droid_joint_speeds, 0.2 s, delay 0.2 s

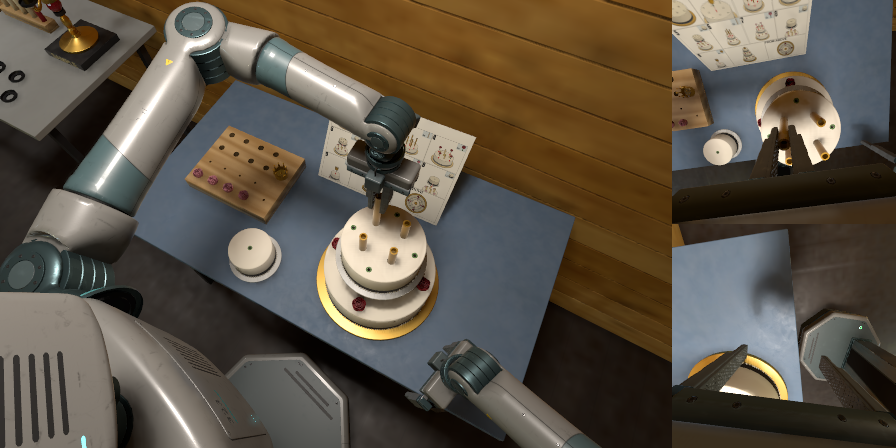R joints 88 53 -124 128 -114 55 -8, 425 -240 151, 0 15 -99, -100 1 0, 128. L joints 101 24 -101 103 98 -81 92, 580 69 362, 0 0 -100, 25 -97 0, 17. Torso joints 786. Base. Camera 231 -172 1116, 30 33 -90, 69 -72 -3

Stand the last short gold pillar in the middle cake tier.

[0.00, 0.00, 0.00, 0.00, 0.00, 0.00, 0.00, 0.00, -0.14, -0.02, -0.08, -0.02, -0.15, 0.11, 0.03, 0.92, 0.000, 0.000, 0.000, 0.00]
